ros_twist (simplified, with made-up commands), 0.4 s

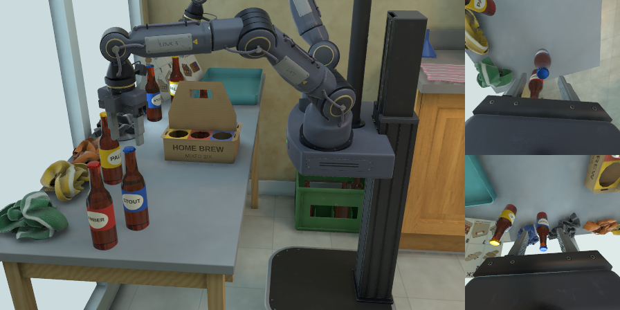R 577 -270 280, 31 0 -95, 3 100 1, 59. L 561 477 254, 0 0 -100, -93 37 0, 65. Base. Camera 177 1523 719, 11 -90 -43, -99 -12 -1

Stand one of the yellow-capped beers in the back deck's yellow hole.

right_twist: {linear: {x: 0.097, y: -0.208, z: -0.007}, angular: {x: -0.02, y: -0.08, z: -0.02}}
right_gripper: {position: 0.063}
left_twist: {linear: {x: 0.000, y: -0.001, z: 0.000}, angular: {x: 0.00, y: 0.00, z: 0.00}}
left_gripper: {position: 0.065}
cmd_vel: {linear: {x: 0.000, y: 0.000}, angular: {z: 0.000}}
